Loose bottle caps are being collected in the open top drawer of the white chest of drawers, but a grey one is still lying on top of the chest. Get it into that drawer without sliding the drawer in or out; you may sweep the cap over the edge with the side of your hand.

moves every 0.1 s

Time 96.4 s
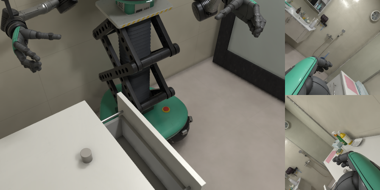C545 R434626419596505472472499404096t515488623i521606624m504606625r487607622l472604602e420646534 L570616436450512414414501551096t515512623i521394624m504394625r487393622l472396602e572668553

hold
Rt507504501i500503499m500501500
Rt537527501i501509496m500509499r500504499
Rt558557487i503525486m500522495r499513495l497504497
Rt551582467i505530479m500539482r497528485l494509493
Rt511588453i505530475m500535479r496531480l490516486
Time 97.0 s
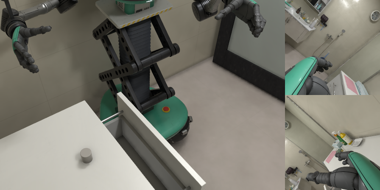C545 R434626419596505472472499404074t574539612i524627613m504630620r486621616l470606601e420646534 L570616436450512414414501551096t515512623i521394624m504394625r487393622l472396602e572668553

Rt486562464i503516485m501522484r496522484l491516485
Ri501508491m501509491r498511489l493513487
Rt487510496r499504495l497505494
Rt492505498i500501499l498503496
R502501496501500501500i500501499
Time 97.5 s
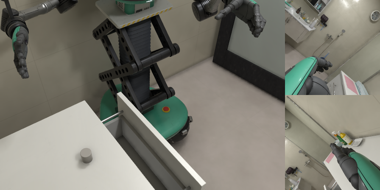C545 R434626419596505472472499404030t559602576i526641601m505653602r483644598l460622586e420646534 L570616436450512414414501551096t515512623i521394624m504394625r487393622l472396602e572668553

R505504491503499503500
R509507482505498505500t498501499i500501498
R513510473507497507500t501500499
R517513466509496509500t500500499
R520515461511496511500i500501499
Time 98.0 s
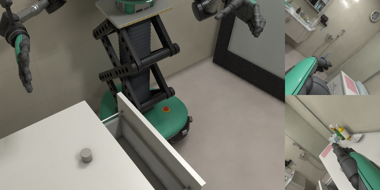C545 R439631408596518478477507403028t556604574i526640601m505653602r483644598l460623585e407641525 L570616436450512414414501551096t515512623i521394624m504394625r487393622l472396602e572668553

R521517459511496512500t499500500i500501499e465482452
R522517458511496512500e471484448
R522516458512496512500i500502498
R523517458512496512500i501503496
R523518458511496512500e490482437
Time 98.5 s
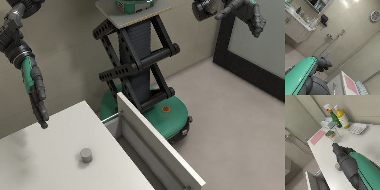C545 R451641386591541493482523404029t555604574i526642599m505653602r483644598l460623585e392630496 L570616436450512414414501551096t515512623i521394624m504394625r487393622l472396602e572668553

R522517457511496512500i500501499
R521515460511496512500i500502498
R519514465510497511500i500501499
R515511472507498508500i500501498
R510507480504499506500
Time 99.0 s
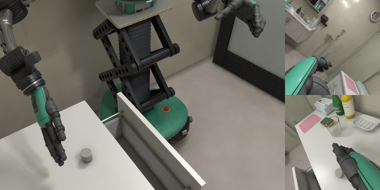C545 R461650368581558509484537409029t555604574i527643598m505653602r483644598l460623585e393617466 L570616436450512414414501551096t515512623i521394624m504394625r487393622l472396602e572668553

R505504489502500504500
R502501496i500500499
Ri500500499
R500499501500500500500
Ri500501499
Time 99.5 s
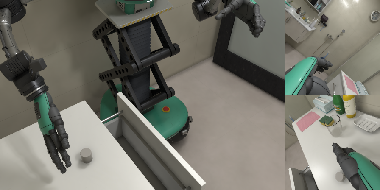C545 R462651365579560510483539409027t555604574i526639603m505653602r483644598l460623585e394614461 L570616436450512414414501551096t515512623i521394624m504394625r487393622l472396602e572668553

Ri501505494
R502504501
R505511503
R510517506
R514521509
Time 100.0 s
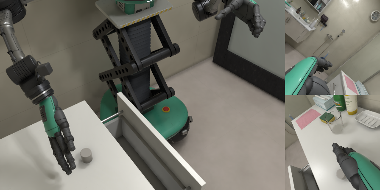C545 R465656367579560510483538409028t555604574i527641600m505653602r483644598l460623585e394615462 L570616436450512414414501551096t515512623i521394624m504394625r487393622l472396602e572668553

R517518511501501499500e499498501
R518512513e499498501
R518506514500500500500e499498501
R518502513
R520499514
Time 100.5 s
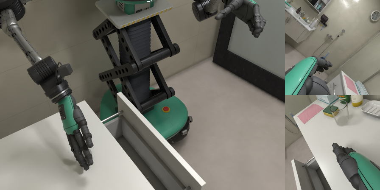C545 R474661373580560510482539410028t555604574i527641600m505653602r483644597l460623585e393614462 L570616436450512414414501551096t515512623i521394624m504394625r487393622l472396602e572668553

R523499516
R526500519i500500499
R530500521
R532499522i500500499
R533499523i500504495
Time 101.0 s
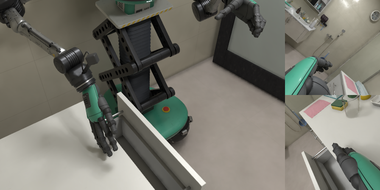C545 R490661384579560510482539410027t555604574i526639603m505653602r483644597l460623585e394613461 L570616436450512414414501551096t515512623i521394624m504394625r487393622l472396602e572668553

R531495522e504490489
R529489521e504490489
R523478517499499503500
R515466512496499507500
R510459507494500509500
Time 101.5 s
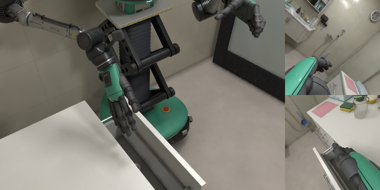C545 R501650393575565507480534408028t555604574i526640601m505653602r483644597l460623585e396609456 L570616436450512414414501551096t515512623i521394624m504394625r487393622l472396602e572668553

R507460505494500509500
R506466504495499507500
R504476502496499505500
R502486501498499503500
hold
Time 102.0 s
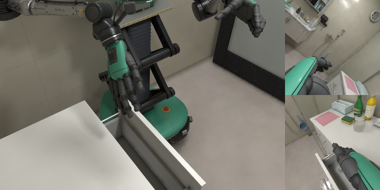C545 R503636394568573503477525406028t555604574i526641601m505653602r483644597l460623585e398605451 L570616436450512414414501551096t515512623i521394624m504394625r487393622l472396602e572668553

R500498500
R500499500500500500500
hold
hold
hold
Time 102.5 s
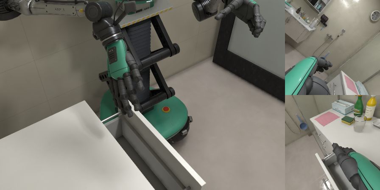C545 R503636394568573503477525406028t555604574i526641601m505653602r483644597l460623585e398605451 L570616436450512414414501551096t515512623i521394624m504394625r487393622l472396602e572668553

hold
hold
hold
hold
hold
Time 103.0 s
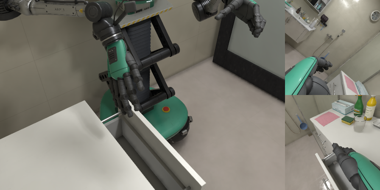C545 R503636394568573503477525406028t555604574i526641601m505653602r483644597l460623585e398605451 L570616436450512414414501551096t515512623i521394624m504394625r487393622l472396602e572668553

hold
hold
hold
hold
hold
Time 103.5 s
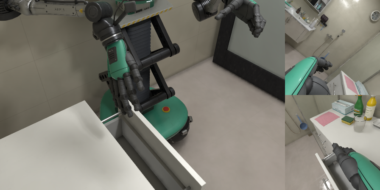C545 R503636394568573503477525406028t555604574i526641601m505653602r483644597l460623585e398605451 L570616436450512414414501551096t515512623i521394624m504394625r487393622l472396602e572668553

done
